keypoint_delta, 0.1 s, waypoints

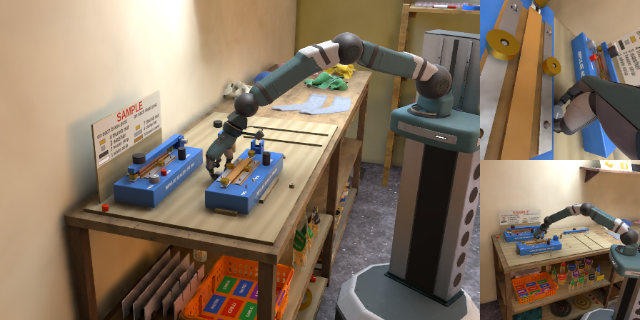R -59 670 1563, 2 97 24, -84 15 -52, 16, tips 15 25 124, 15 68 126, 7 44 74. Base. Camera 701, 0 37 93, 100 -1 0

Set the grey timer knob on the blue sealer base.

R500500500487502492513498508t500503499i500495498m500500500 B500500500
